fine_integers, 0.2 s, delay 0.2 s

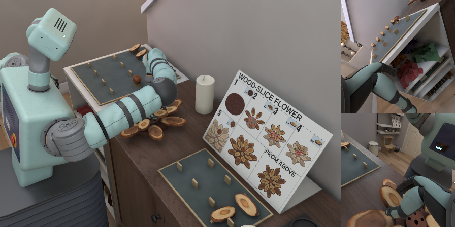R 472 -56 915, 27 -37 -89, -95 -23 -20, 38, tips 13 11 105, 19 62 105, 4 62 105. L 179 492 808, 0 0 -100, -100 0 0, 81, tips 13 10 103, 18 -89 104, 3 -90 105. Base. Camera -66 -1066 1816, 40 68 -62, 86 -51 -1
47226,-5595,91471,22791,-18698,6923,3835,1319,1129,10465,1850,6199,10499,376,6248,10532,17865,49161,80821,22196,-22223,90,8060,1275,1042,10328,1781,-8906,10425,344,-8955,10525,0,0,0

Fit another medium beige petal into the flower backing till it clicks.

47063,-5711,89735,22927,-18672,6928,2374,1491,3916,9768,1747,4433,10011,405,5132,10210,17866,49168,80815,22194,-22219,93,8060,1270,1030,10332,1781,-8902,10426,342,-8952,10525,1,-19,0
